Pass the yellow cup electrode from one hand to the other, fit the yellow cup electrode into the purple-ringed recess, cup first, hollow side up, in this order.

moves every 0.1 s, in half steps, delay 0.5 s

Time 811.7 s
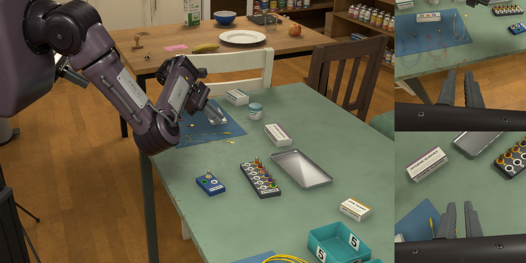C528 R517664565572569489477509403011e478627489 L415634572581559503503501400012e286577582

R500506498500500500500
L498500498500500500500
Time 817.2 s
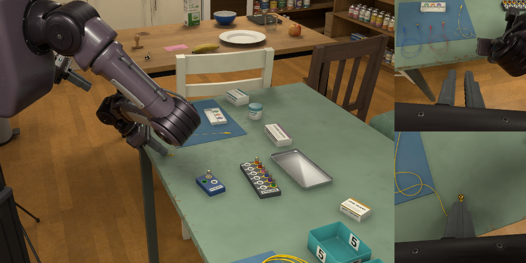C528 R474682550570571507510500400000e487618477 L417635571577564507510500400012e290578585

R500498498
hold
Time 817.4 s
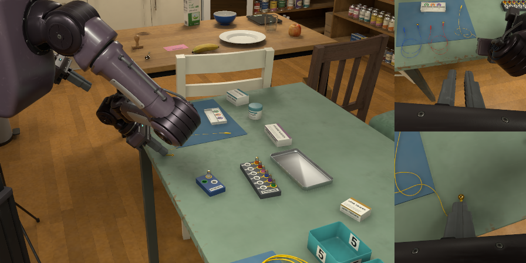C528 R474682550570571507510500400000e487618477 L417635571577564507510500400012e290578585

hold
R500494498 L502500496
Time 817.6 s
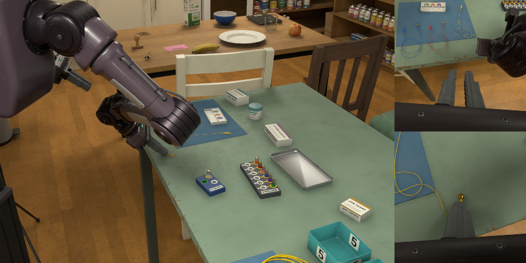C528 R474682550571570507510500400000e487618478 L416635571577564507510500400012e290577585

R502480500502500502500 L511506493
R510466499504502504500 L527514487500502500500
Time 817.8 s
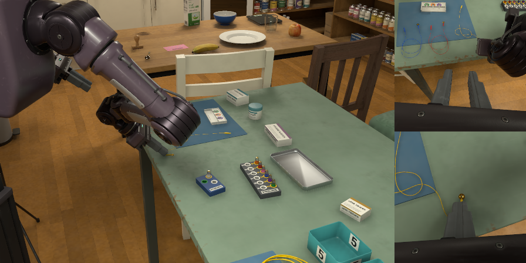C528 R474682550570571507510500400000e487618478 L416635571577564507510500400024e290577585

R532462496513504511500 L552528476
R554464498522506518500 L573540467500504500500e588532526
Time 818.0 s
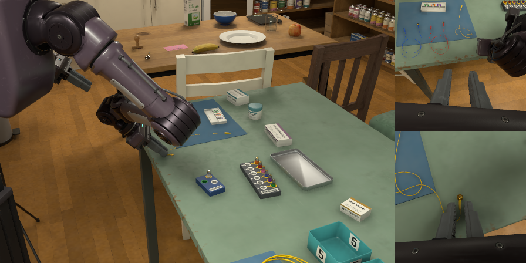C528 R474682550570571507510500400012e487618478 L416635571577564507510500400024e290577585

R562466499527506521500 L582544464e597536521
R561470501527506523500 L583542466500502500500e596540511
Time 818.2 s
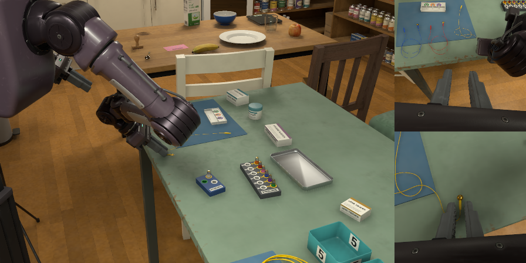C528 R474680550570571507510501400012e487618477 L418636570577564507510500400024e292578585

R559470503527508521500 L578542465500504500500e591538503
R561466503526508519500 L576542465e590536496
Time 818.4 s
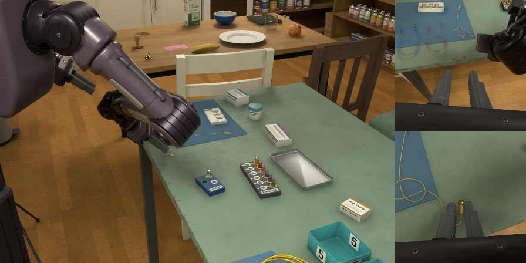C528 R477676550567573509508505400012e488615472 L423639568577564507509500400024e298581587

R565464503528508519500 L575544467502502500500
R566468498526508519500e359584496 L577544469502504498500
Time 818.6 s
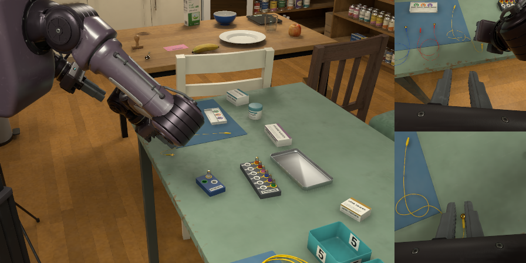C528 R484673550561578515504516401012e489610462 L432644565577564505507500400024e309585590

R560472497522508518500e390580541 L577544469500504498500
R548478498520508514500e421564564 L577548471
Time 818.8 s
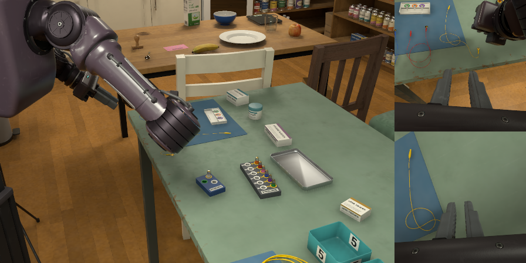C528 R491670550555581521500526403012e482611452 L442649561577564504506500400024e319589590

R530486499513504511500e452542556 L573556473500502500500
R516490498507502507500e478522539 L564560478
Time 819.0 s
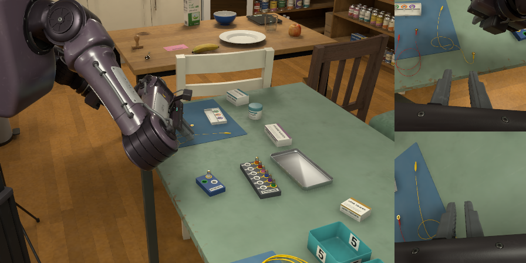C528 R498666551549582529495536407012e466619446 L450654557577564504505500400024e329593589

Re494508519 L545556487500502500500
L526548495
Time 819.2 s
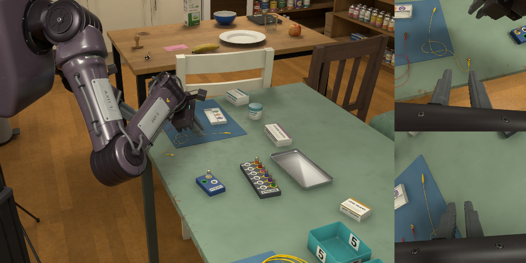C528 R505663550544583535490543410012e453628450 L459659554577564503503500400024e338597586

L512536499
L506520501
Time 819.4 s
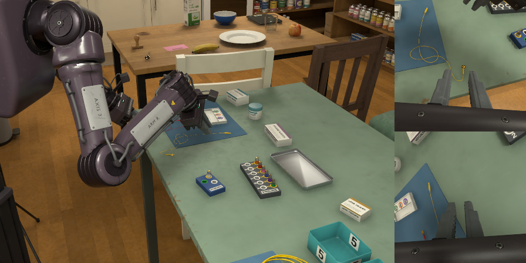C528 R509662550541583539486548413012e447633456 L468665551577564502502500400024e347600582

L502508500
hold
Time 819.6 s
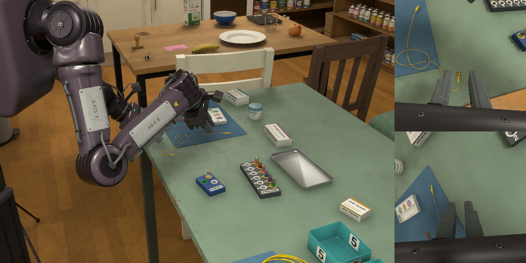C528 R510662550540583539485548414012e446634459 L474671549577564501502500400024e353603578

hold
L498498498500500498488
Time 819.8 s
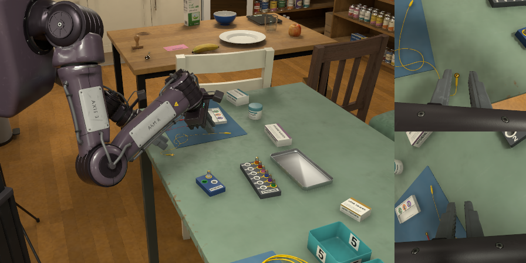C528 R510662550540583539485548414012e446634459 L475675549577564501501500400024e354604577

L500502500
L502508502500498500500
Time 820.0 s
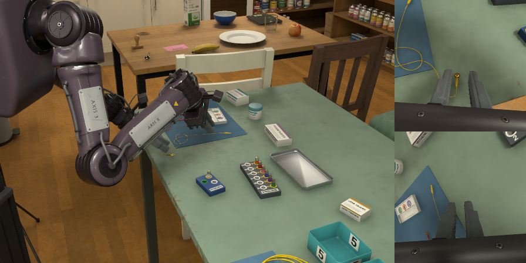C528 R510662550540583539485548414012e446634459 L476677549577564501502500400024e356605575

L504512502500496500500
R498498498502500500500 L506514501
L506514501502498500500
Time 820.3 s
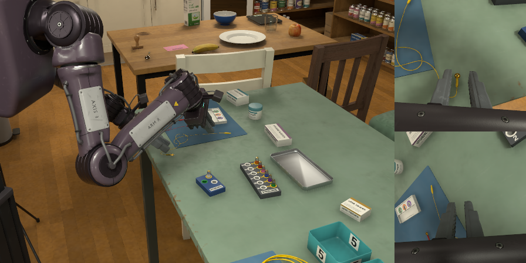C528 R510662550540583539485548414012e446634459 L476677549577564501502500400024e356605575

L504512502
L500508500500498500500
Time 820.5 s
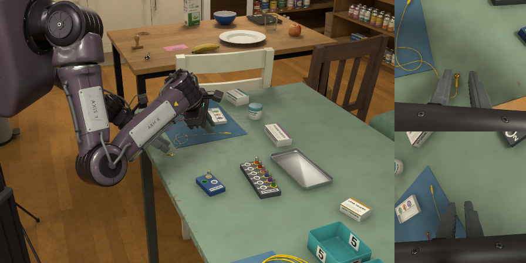C528 R510661550540583539485548414012e446634459 L476678549577564501502500400012e356606575

L498506498
hold
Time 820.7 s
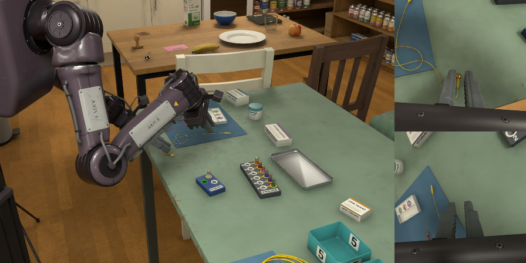C528 R510662550540583539485548414012e446634459 L477679550577564502503500400012e356606574

hold
L498498498500500500488
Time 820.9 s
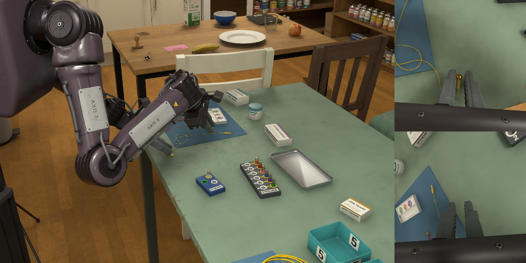C528 R510661550540582540485549414012e445634458 L478681550577564503504500400012e358607573

hold
hold
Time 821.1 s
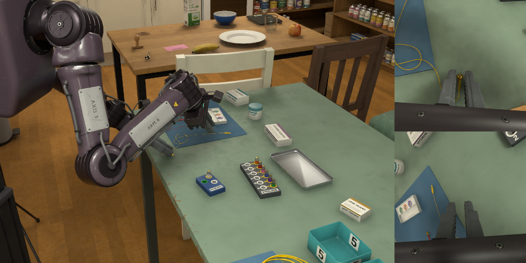C528 R510662550540582540485549414012e445634458 L478682550577564503505500400012e358608572

hold
hold
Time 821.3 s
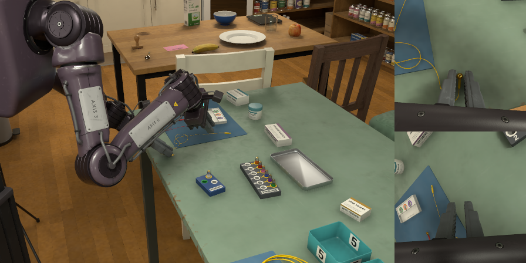C528 R510661550540582540485549414012e445634458 L478682550577564503505500400012e358608572

hold
hold
L498494500
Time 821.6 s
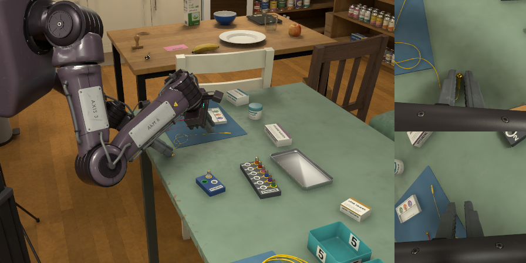C528 R510662550540582540485549414012e446634458 L478682550577564503505500400003e358608572

L498488500
L498478498
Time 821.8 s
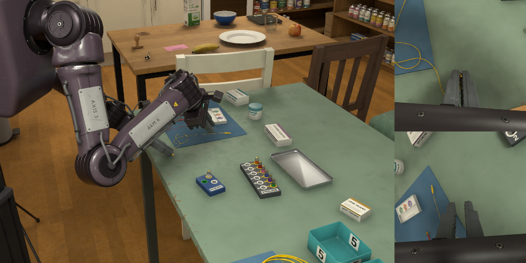C528 R510662550540582540485549414012e446634458 L478682550577564503505500400003e358608572

L498470498
L498472500
L498480498
L498490498
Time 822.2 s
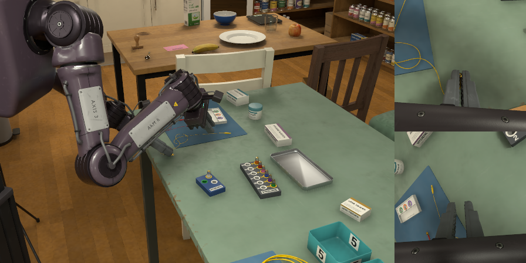C528 R510662550540582540485549414012e446634458 L478682550577564503505500400003e358607572

hold
L498498500
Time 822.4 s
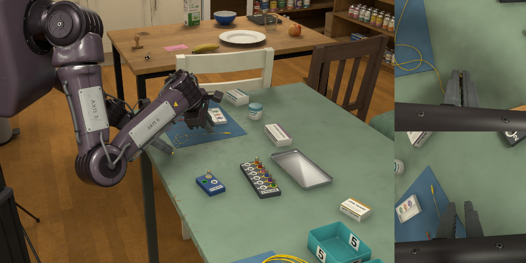C528 R510662550540582540485549414012e445634458 L478679550577564503505500400003e358606574

hold
hold
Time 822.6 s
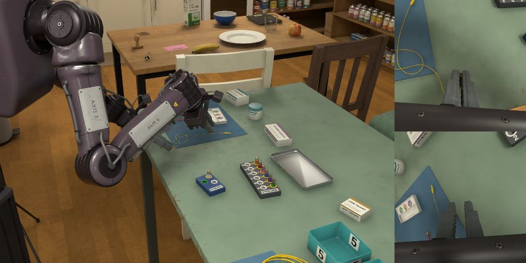C528 R510661550540582540485549414012e446634458 L478676550577564503505500400003e357605574

hold
Le506490503
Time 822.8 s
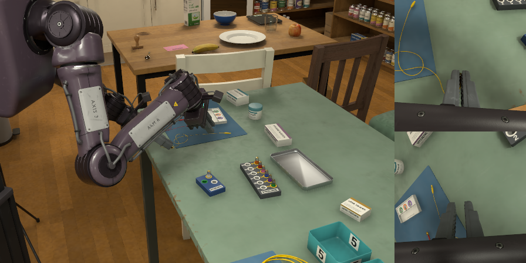C528 R510662550540582540485549414012e446634458 L478676550577564503505500400003e357605574

Le517472510
Le525460511
Le529456509
L498496498498500500500e525462505
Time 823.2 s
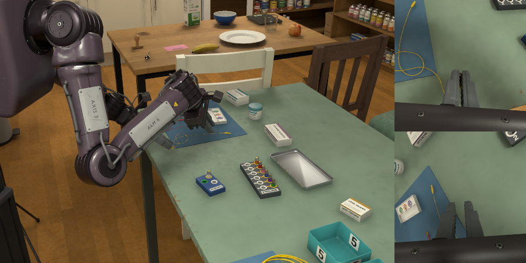C528 R510662550540582540485549414012e445634458 L478676550577564503505500400003e357605574

R496496500502502502500 L498494500494498501500e510480503
R492494501504502504500 L501490506488492501500
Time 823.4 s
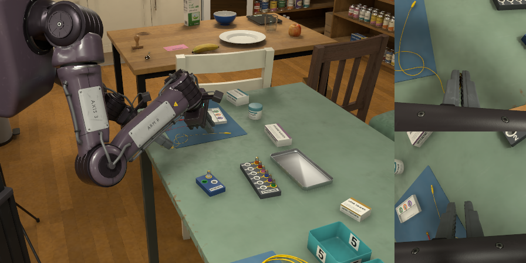C528 R510662550540582540485549414012e445634458 L478676550577564503505500400003e359603576

R488494503509502507500 L503482512480486500500
R488492503511504509500 L504478514472482501500
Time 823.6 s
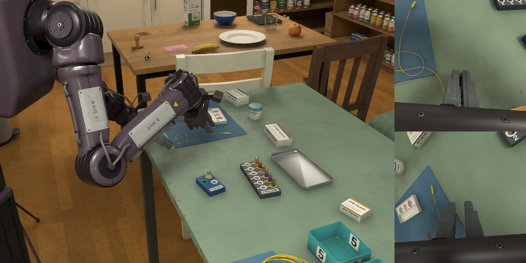C528 R510662550540582540485549414012e445634458 L478676550577564504505500400003e362598577

R486492504513504509500 L506478513470482503500
R486492504513504511500e482510520 L508480515470482503500
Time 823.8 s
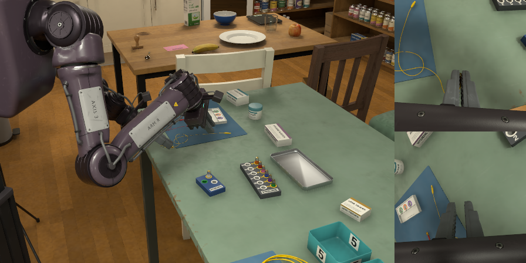C528 R510661550540582540484549414012e445634459 L479675550577564503505498400003e363595577

R486492504511502511500e487512526 L506482515470482501500
R486492504511502511500 L506484515470482501500
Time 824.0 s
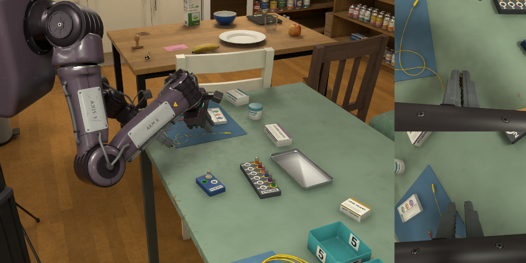C528 R509661551538582542482551416012e443635460 L479674551576565502510491401003e362596577

R486492504513504511500 L506484513470482501500
R487492506513504509500 L508484513470482503500
